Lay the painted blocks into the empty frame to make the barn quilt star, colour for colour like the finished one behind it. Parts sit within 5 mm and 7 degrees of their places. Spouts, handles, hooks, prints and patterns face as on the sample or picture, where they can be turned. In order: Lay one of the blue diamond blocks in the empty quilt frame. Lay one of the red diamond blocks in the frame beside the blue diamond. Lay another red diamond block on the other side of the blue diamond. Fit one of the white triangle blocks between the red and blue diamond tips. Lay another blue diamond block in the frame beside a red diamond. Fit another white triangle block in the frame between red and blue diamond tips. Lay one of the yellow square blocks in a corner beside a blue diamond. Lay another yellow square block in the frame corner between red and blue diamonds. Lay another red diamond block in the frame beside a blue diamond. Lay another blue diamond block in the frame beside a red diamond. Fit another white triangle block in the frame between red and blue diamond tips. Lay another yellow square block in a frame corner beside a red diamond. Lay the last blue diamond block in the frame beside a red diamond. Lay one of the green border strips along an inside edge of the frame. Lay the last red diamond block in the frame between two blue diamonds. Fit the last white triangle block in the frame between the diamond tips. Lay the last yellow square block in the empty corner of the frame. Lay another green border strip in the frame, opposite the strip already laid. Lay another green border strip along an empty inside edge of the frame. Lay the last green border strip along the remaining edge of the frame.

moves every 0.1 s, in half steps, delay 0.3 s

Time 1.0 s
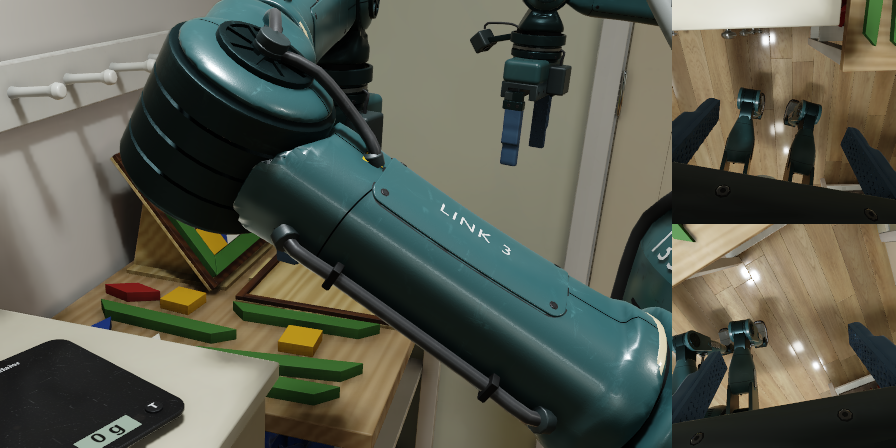C520 R566561505499600500552500585110e639515487 L499561416500600500551501586110e487518344

hold
R500496500 L500496500
R500484500e500484500 L500484500e500484500
R500466500e500466500 L500466500e500466500
R500452500e500454500 L502452501e500454500
R500444500e499450497 L500444500e502452501
R500450500e499454497 L500450500e502454501
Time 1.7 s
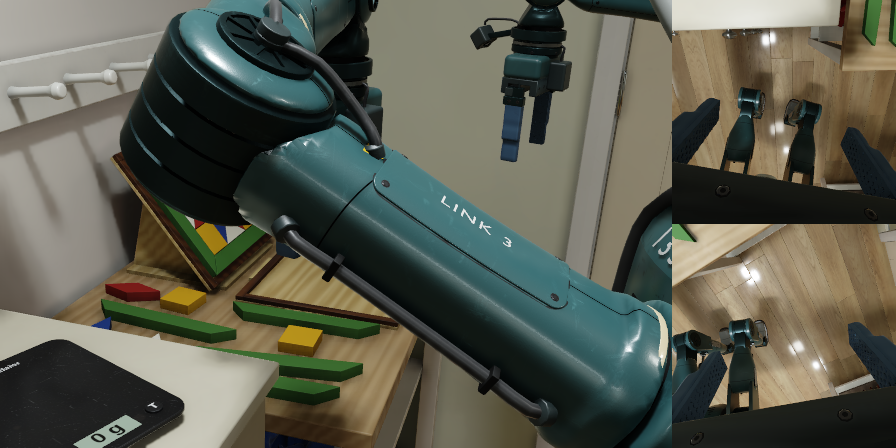C520 R566559505499600500552500585110e639514487 L498559416500600500551501586110e487517344

R500456500e500458500 L500456500e500458500
R500460500e500458500 L500460500e500458500
R500458500e500458500 L500458500e500458500
R500460500e500458500 L500460500e500458500
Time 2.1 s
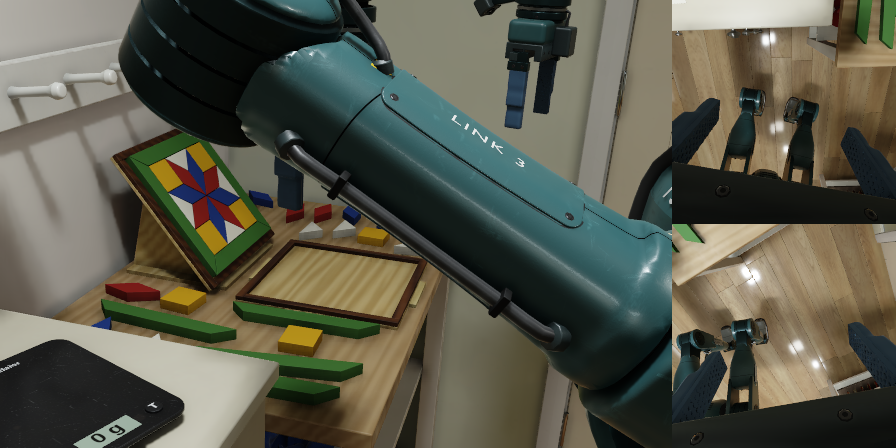C520 R566548505499600500552500585110e638504487 L499548416500600500551501586110e487507344

R500466500e501462503 L500466500e498460499
R500480500e501470503 L500480500e496470499
hold
hold
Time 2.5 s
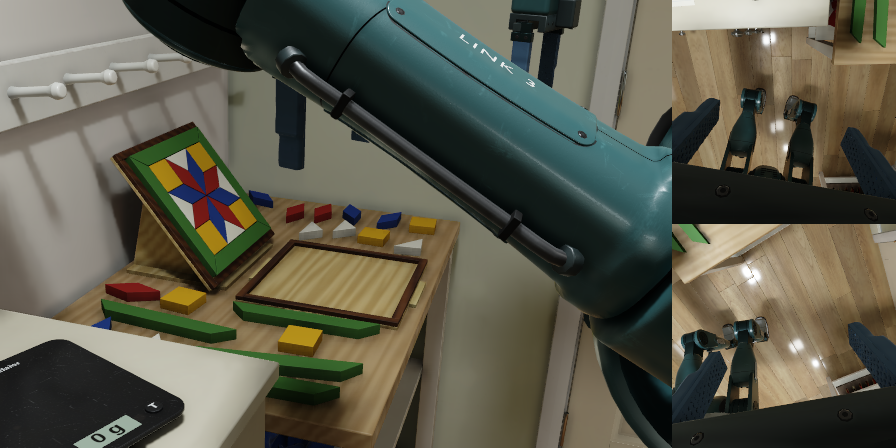C520 R566539505499600500552500585110e638496487 L499539416500600500551501586110e487498344

hold
hold
hold
R500498500 L500498500
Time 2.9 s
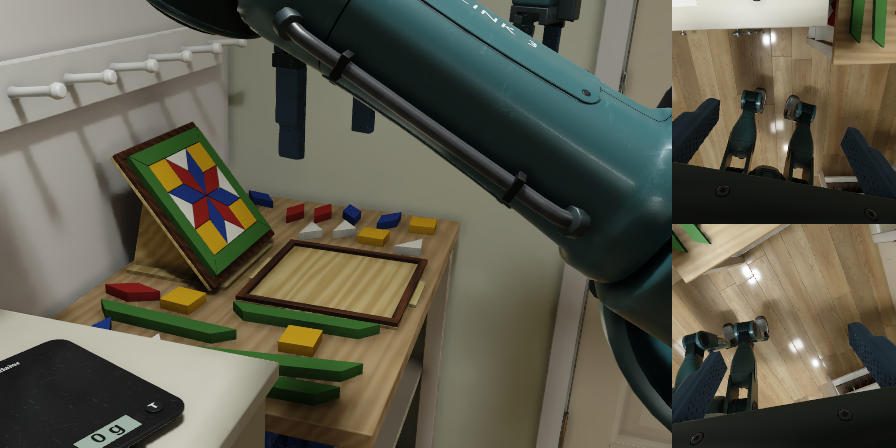C520 R566538505499600500552500585110e639492487 L499538416500600499551501586110e487495344

B500498502
B499496505
B498494508
B497492510
B497489512
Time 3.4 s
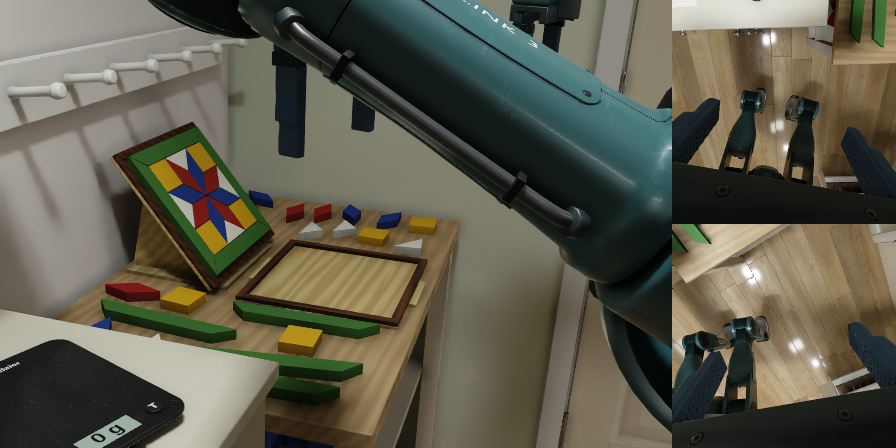C520 R566538505499600500552500585110e639492488 L499538416500600500551501586110e487495344

B497487514
B497485517
B496483520
B495481523
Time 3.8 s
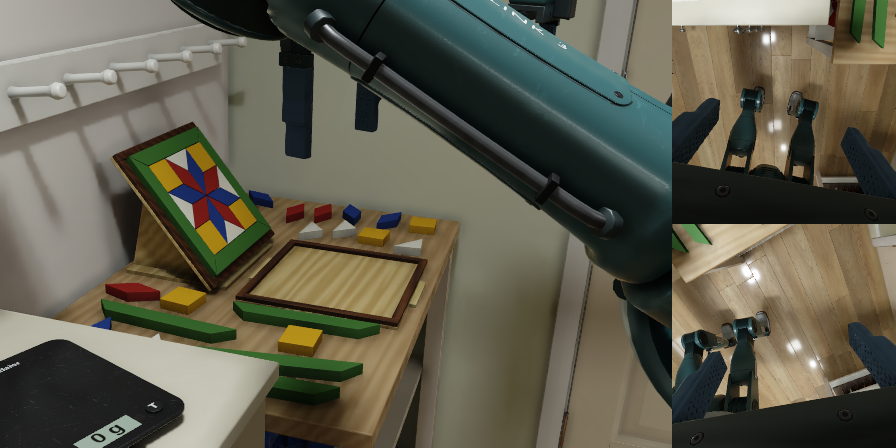C520 R564538506499600500550500587110e638492491 L500538416500600500548501587110e490495343

B494479525
B494477527
B494475529
B494473531
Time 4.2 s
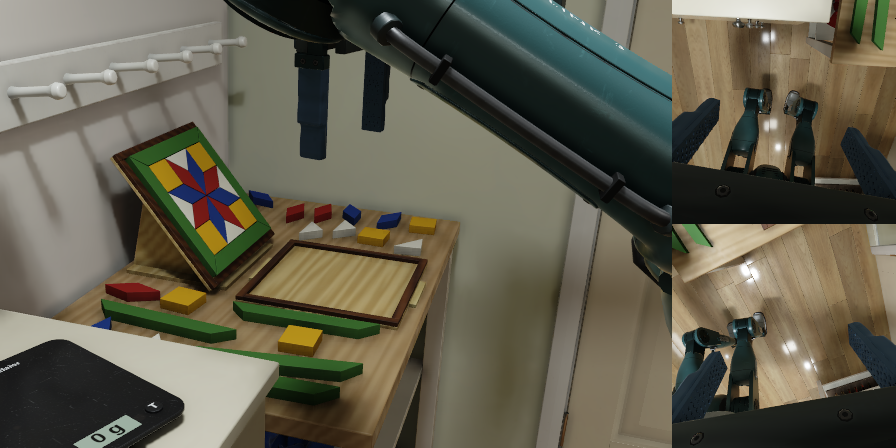C520 R562538510499600500545500589110e636492499 L503538416500600500543501590110e497495342

B493472533
B493470535
B492469537
B492467538
